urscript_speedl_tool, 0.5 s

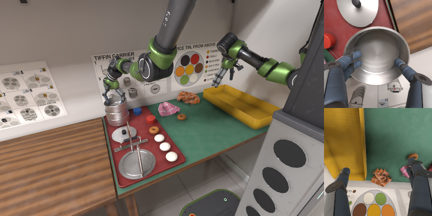R 354 326 858, -7 98 16, -84 3 -55, 126, tips 0 -75 146, 12 74 147, -12 74 147. L -306 421 828, 0 100 0, -99 0 11, 74, tips 0 46 146, 12 -45 147, -12 -45 147. Base. Camera 570, -2 50 87, 100 4 0

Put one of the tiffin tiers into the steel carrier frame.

speedl(in_tool([0.000, 0.000, 0.000, 0.00, 0.00, 0.00]), a=5) # right
rq_move(0) # right
set_thumb([0.000, 0.000, 0.000]) # right
set_index([0.000, 0.000, 0.000]) # right
set_middle([0.000, 0.000, 0.000]) # right
speedl(in_tool([-0.001, -0.003, 0.031, 0.00, 0.00, 0.00]), a=5) # left
rq_move(104) # left
set_thumb([0.000, 0.000, 0.000]) # left
set_index([0.000, 0.000, 0.000]) # left
set_middle([0.000, 0.000, 0.000]) # left
set_base([0.000, 0.000, 0.000])
